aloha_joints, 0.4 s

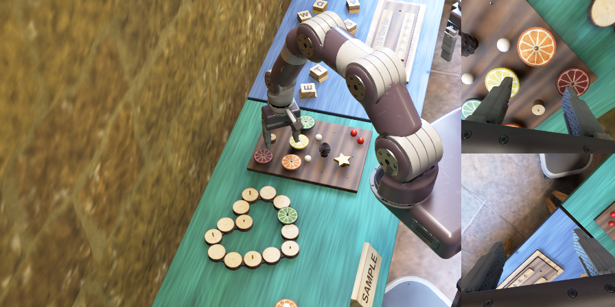R joints 18 7 9 134 0 30 -18, 313 -271 278, 0 0 -100, 0 100 0, 94. L joints -1 45 34 75 0 27 -19, 484 185 76, -1 0 -100, 33 94 0, 70. Torso joints 852. Base. Camera -465 890 1376, 57 -33 -75, -56 -83 -7
[-0.010, 0.783, 0.595, 1.302, -0.007, 0.474, -0.325, 0.74, 0.316, 0.126, 0.156, 2.330, 0.000, 0.528, -0.315, 1.00, 0.852, 0.000, 0.000, 0.000]

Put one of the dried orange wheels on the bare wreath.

[-0.113, 1.087, 0.368, 0.939, 0.004, 0.753, -0.231, 0.74, 0.316, 0.126, 0.156, 2.330, 0.001, 0.529, -0.317, 1.00, 0.852, 0.000, 0.000, 0.000]
